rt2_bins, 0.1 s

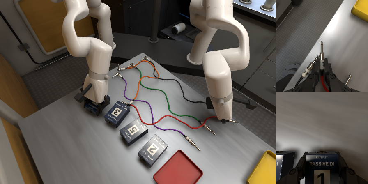R 671 -168 34, 47 -15 -87, -31 -95 0, 65. L 599 403 41, 2 47 -89, 100 -7 -2, 12. Camera 991 103 632, -59 -12 -80, -21 98 1

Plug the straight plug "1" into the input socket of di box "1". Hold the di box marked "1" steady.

0 128 128 128 128 128 128 111 128 112 140 125 141 100 255
